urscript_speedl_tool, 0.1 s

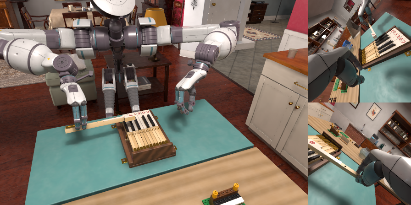R -292 529 661, 4 96 -29, 42 -28 -86, 7, tips 21 46 154, 29 73 156, 5 73 155. L 148 501 736, 10 95 -31, 79 11 61, 21, tips 21 -37 153, 30 -79 155, 6 -78 154. Base. Camera 651, 1 54 84, 100 -1 0

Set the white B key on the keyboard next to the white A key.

speedl(in_tool([0.081, 0.087, -0.009, 0.08, 0.06, -0.98]), a=5) # right
rq_move(255) # right
set_thumb([0.000, 0.000, 0.000]) # right
set_index([0.000, 0.000, 0.000]) # right
set_middle([0.000, 0.000, 0.000]) # right
speedl(in_tool([-0.063, 0.213, -0.025, -0.18, -0.06, -0.29]), a=5) # left
rq_move(210) # left
set_thumb([0.000, 0.000, 0.000]) # left
set_index([0.000, 0.000, 0.000]) # left
set_middle([0.000, 0.000, 0.000]) # left
set_base([0.000, 0.000, 0.00])
